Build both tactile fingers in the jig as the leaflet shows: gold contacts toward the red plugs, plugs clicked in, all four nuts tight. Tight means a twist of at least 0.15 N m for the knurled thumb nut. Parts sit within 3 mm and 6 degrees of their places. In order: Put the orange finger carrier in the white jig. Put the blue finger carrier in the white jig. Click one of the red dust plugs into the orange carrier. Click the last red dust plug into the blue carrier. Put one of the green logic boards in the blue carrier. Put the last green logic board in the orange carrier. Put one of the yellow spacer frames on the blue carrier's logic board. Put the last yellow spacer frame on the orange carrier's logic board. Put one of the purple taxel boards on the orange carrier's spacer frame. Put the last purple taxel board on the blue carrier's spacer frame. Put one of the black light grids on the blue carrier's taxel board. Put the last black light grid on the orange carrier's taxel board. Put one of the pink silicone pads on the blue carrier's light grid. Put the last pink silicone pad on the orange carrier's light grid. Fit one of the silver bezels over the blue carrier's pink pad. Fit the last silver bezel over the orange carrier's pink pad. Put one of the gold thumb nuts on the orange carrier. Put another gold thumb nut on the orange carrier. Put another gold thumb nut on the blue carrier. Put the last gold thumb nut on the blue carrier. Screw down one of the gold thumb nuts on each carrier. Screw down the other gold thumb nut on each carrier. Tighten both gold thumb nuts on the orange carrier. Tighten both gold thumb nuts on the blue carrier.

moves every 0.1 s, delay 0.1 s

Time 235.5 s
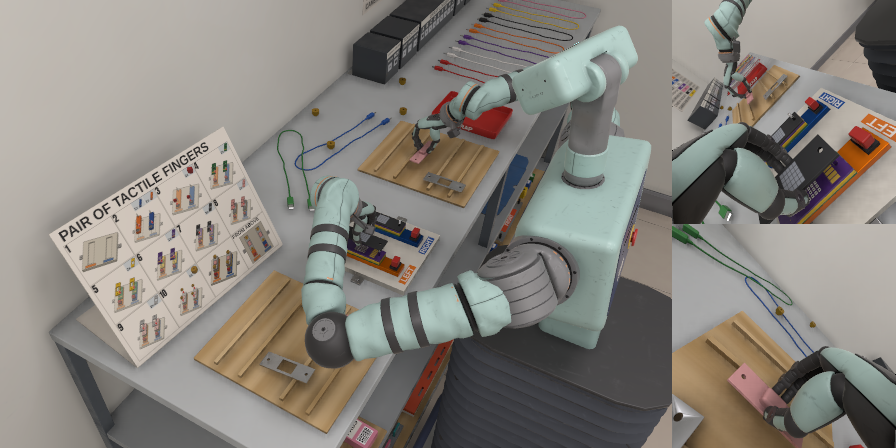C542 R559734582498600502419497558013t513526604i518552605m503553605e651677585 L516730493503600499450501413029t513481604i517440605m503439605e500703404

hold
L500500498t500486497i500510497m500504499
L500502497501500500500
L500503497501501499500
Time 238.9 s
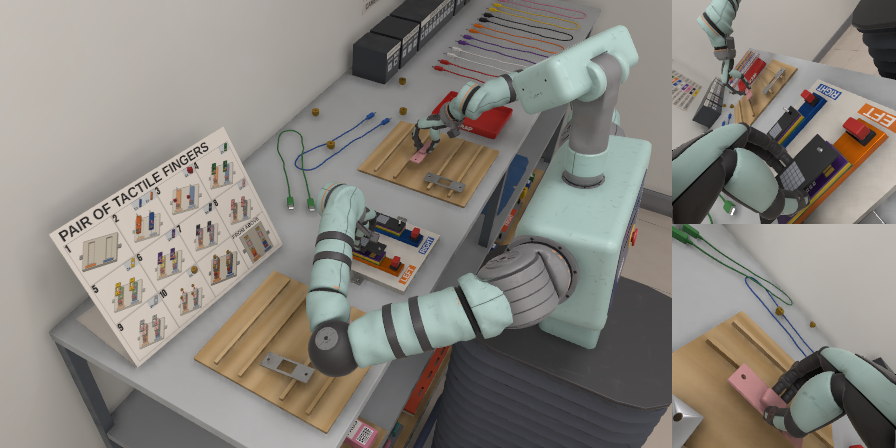C542 R559734582498600502419497558013t513526604i518552605m503553605e651677585 L516732493496600503452500412030t513482604i518440605m503440605e501706402

hold
hold
hold
L500496500498501496500
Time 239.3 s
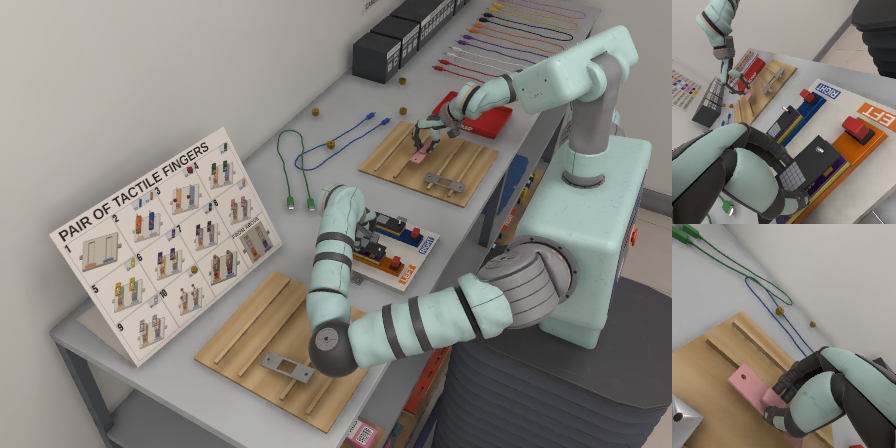C542 R559734582498600502419497558013t513526604i518552605m503553605e651677585 L516733493496600503452500412029t513482604i518440605m503440605e501706402

L499493501496501491500
L499493501
L500495499499500498500t500485497
L501496498
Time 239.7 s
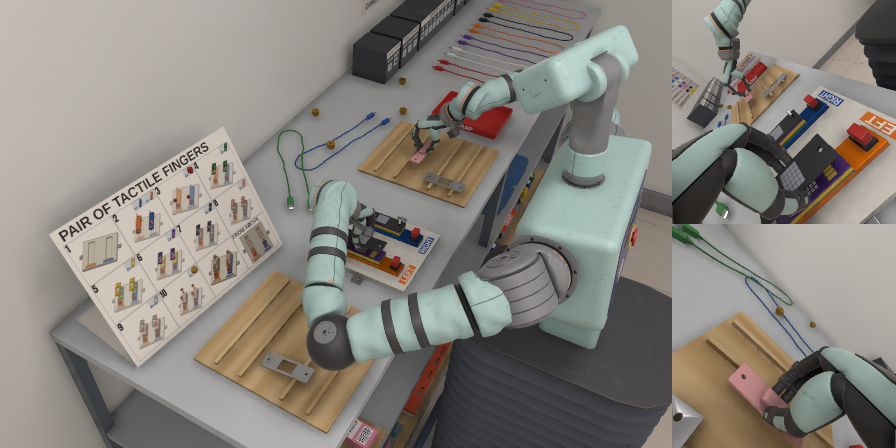C542 R559734582498600502419497558013t513526604i518552605m503553605e651677585 L515731493504600499451501413029t513482604i518440605m503440605e500704404

hold
hold
hold
L501499499501500503500
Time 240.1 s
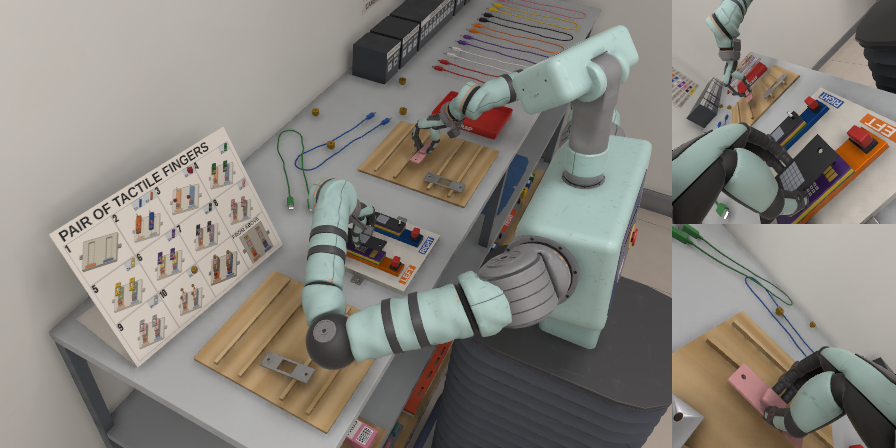C542 R559734582498600502419497558013t513526604i518552605m503553605e651677585 L516730493504600498451501413029t512482604i518440605m503439605e500704404

L502500498502500505500
L502501498
L501501499501500501500
hold
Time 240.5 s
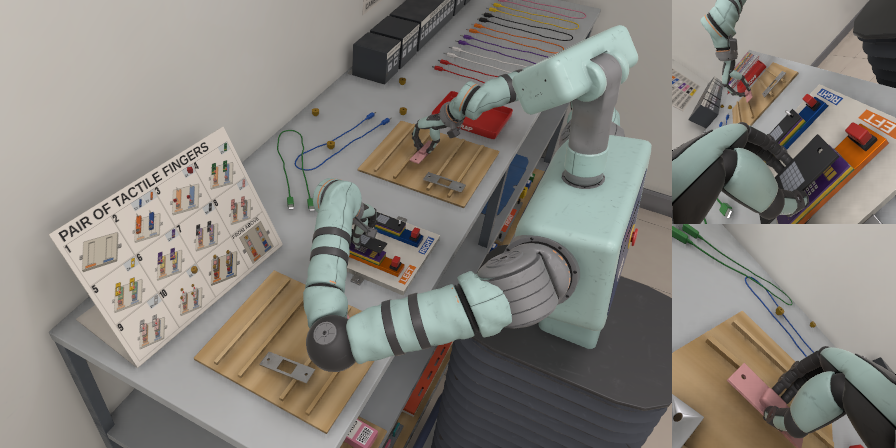C542 R559734582498600502419497558013t513526604i518552605m503553605e651677585 L516731493500600500451500413029t512482604i518440605m503439605e500705403

L501500500
L501500499
L501499497
hold
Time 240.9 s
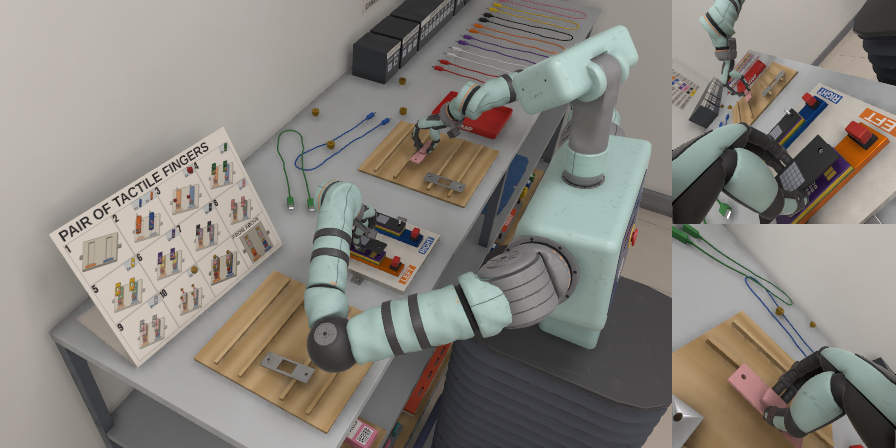C542 R559734582498600502419497558013t513526604i518552605m503553605e651677585 L516732493500600501451500413029t512482604i518440605m503439605e501705403

L500499498t502485496
L499499499
hold
L501499500
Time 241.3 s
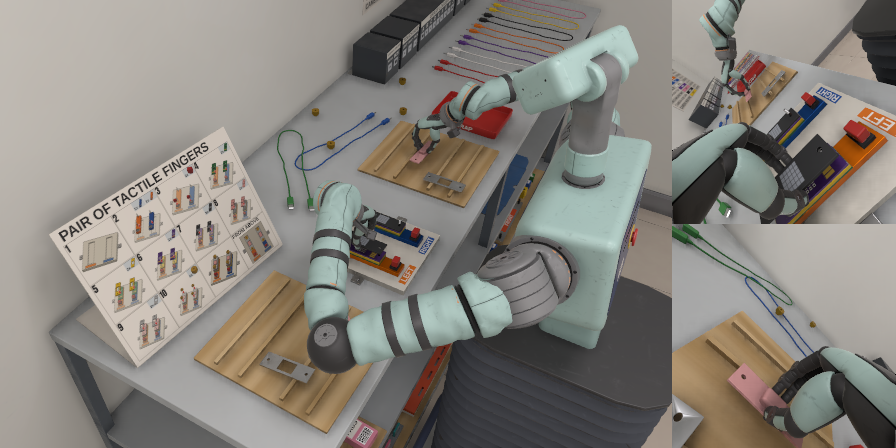C542 R559734582498600502419497558013t513526604i518552605m503553605e651677585 L515732493500600501451500413029t512481604i518440605m503439605e501705403

Rt500512497m501497499 L501500499
hold
hold
L501498499
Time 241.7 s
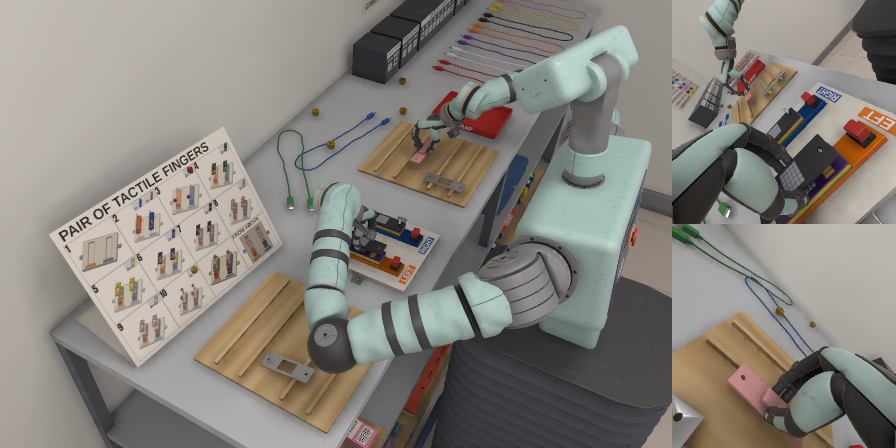C542 R559734582498600502419497558013t512526604i518552605m504553605e651677585 L516732493500600501451500413029t512481604i518440605m503439605e501705403

hold
Rt502511497 L501499499
Rt502510497i499492498m500497499 L501501499
L500503499
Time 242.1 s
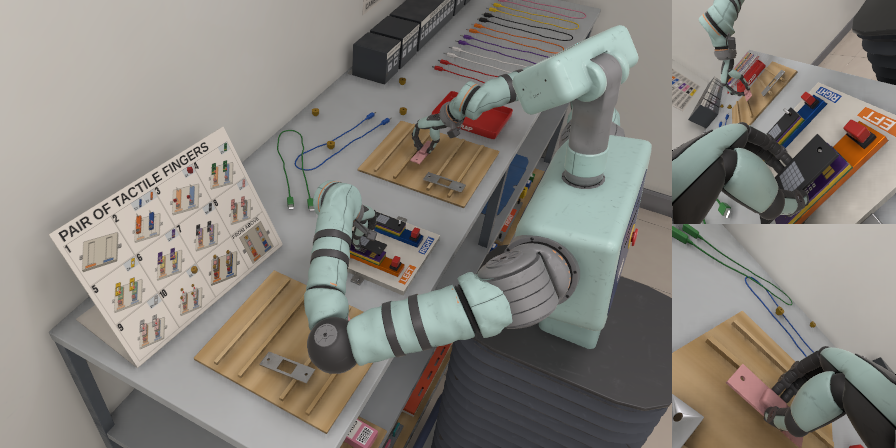C542 R559734582498600502419497558013t512526604i518552605m504553605e651677585 L516732493500600501451500413029t512481604i518440605m503439605e501705403

Ri500493498 L500503499
Rt501509497m500498499 L500502499
Rt501508498i500494498 L501501499
Rt501507498 L501500499
